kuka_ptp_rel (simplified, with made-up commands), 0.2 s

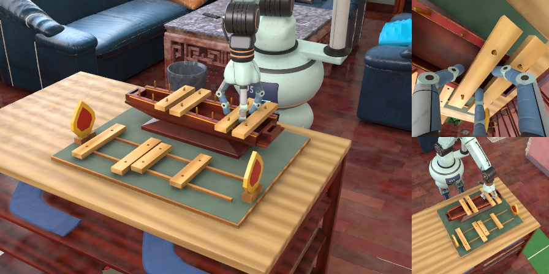R joints -16 28 99 1 45 -78, 480 147 119, 0 4 -100, -5 100 4, 55, tips 0 -42 147, 29 15 145, -28 13 145. Torso joints 289. Base. Camera 1543 683 711, -75 -45 -49, -52 85 1

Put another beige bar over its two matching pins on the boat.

PTP_REL {A1 0.04, A2 -1.11, A3 -0.93, A4 0.02, A5 2.02, A6 -0.04}
GRIP(66.6)
SET_thumb({thumb_x 0.0, thumb_y -2.0, thumb_z -0.2})
SET_index({index_x -3.7, index_y -1.3, index_z 0.4})
SET_middle({middle_x 2.6, middle_y -1.2, middle_z 0.0})
